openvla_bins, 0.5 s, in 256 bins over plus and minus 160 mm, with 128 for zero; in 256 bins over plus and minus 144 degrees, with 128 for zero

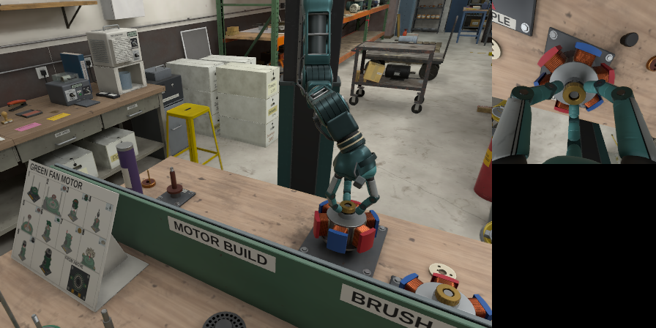R 254 101 819, 2 88 47, -76 -29 58, 39, tips 0 -28 152, 23 13 152, -24 14 152. Base. Camera 1383, -3 -88 -47

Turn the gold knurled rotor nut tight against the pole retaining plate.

127 128 127 127 80 102 67 128 132 128 126 127 129 130 126 128 128 128 128
